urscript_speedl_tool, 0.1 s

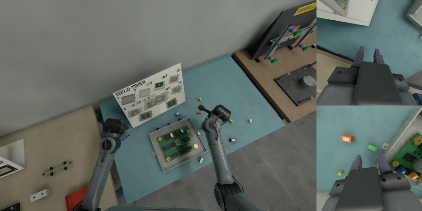R 302 794 187, 0 100 0, -52 0 -86, 48. L -203 778 121, 0 100 0, 65 0 -76, 32. Base. Camera 1714, 0 93 36, 100 0 0

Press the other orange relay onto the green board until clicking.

speedl(in_tool([0.076, -0.094, 0.010, -0.01, -0.03, 0.66]), a=5) # right
rq_move(125) # right
speedl(in_tool([0.000, 0.000, 0.000, 0.00, 0.00, 0.00]), a=5) # left
rq_move(169) # left
set_base([0.000, 0.000, 0.00])
